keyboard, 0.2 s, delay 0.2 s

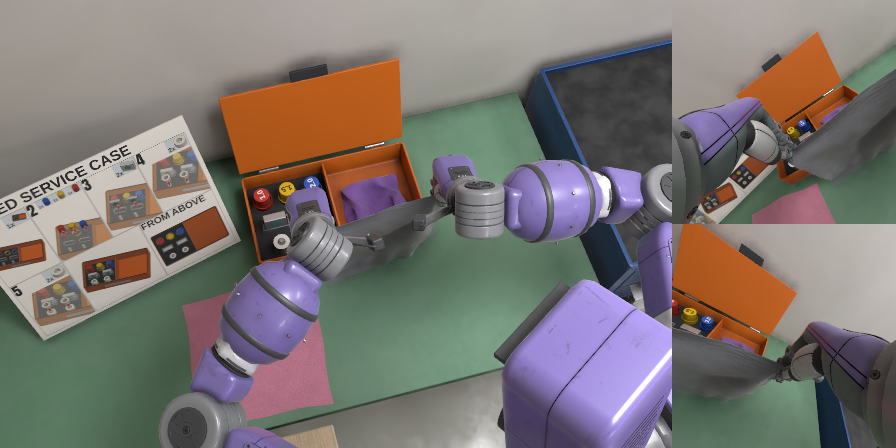R 152 1065 530, -1 100 6, -8 -6 100, 0, tips 14 42 126, 25 50 126, 7 52 126, -10 43 56. L -57 1066 477, -1 100 6, 24 6 -97, 0, tips 15 -40 125, 22 -49 125, 4 -47 125, -12 -47 121. Base. Camera 1300, -2 91 41, 100 3 0

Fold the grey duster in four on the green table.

R> d3 f5 s12 k1 q1 L> d4 f5 s13
